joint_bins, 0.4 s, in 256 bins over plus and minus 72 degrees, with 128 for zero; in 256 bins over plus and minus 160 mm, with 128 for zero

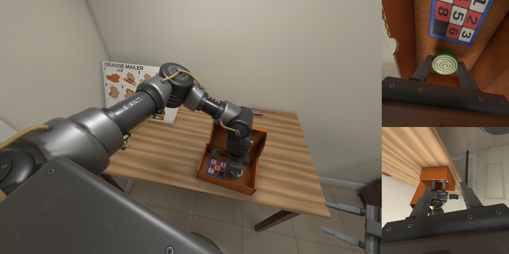R joints 68 79 -90 129 -34 8 37, 385 -274 176, 18 71 -68, -96 -1 -27, 60. L joints 82 4 -112 88 -57 -7 91, 480 -3 41, 2 -17 -98, 99 14 -1, 54. Torso joints 794. Base. Head 27 49. Camera 120 35 687, 58 29 -76, 45 -89 0

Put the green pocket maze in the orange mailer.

128 128 128 128 128 128 128 138 126 127 125 124 132 128 126 155 129 128 128 128 128 128
